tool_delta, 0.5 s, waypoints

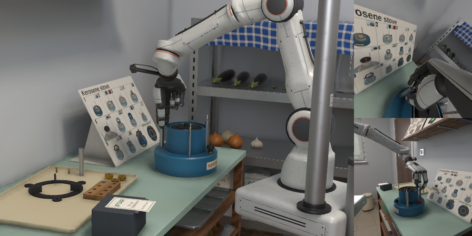R -42 444 2000, 0 100 3, 4 -3 100, 26, tips 21 42 177, 34 89 178, 9 89 178, -14 58 86, -31 57 78. Base. Camera 607, 0 21 98, 100 -2 0

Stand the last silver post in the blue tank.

R508495456500500495504t500499500i500503500m500504500r500499506l501499507 B500500500
